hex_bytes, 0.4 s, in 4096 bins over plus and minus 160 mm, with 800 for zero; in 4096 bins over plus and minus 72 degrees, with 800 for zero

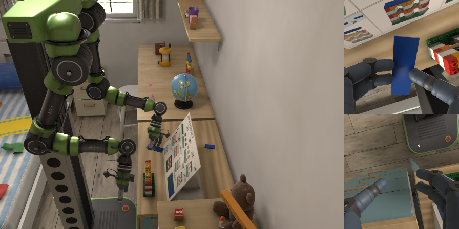R -198 1101 854, -12 99 -1, 4 2 100, 45, tips 0 -31 145, 12 31 147, -12 30 146. L -70 1179 1237, 0 100 -3, -39 -3 -92, 21, tips 0 19 129, 12 -19 131, -12 -19 130. Base. Camera 1305, 1 61 80, 100 -2 0

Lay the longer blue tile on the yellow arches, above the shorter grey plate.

7FB7FE801800800800A5D800800800800800800800800800A33CB979B7E77CABDAF2C800800800800800800800800800800800800
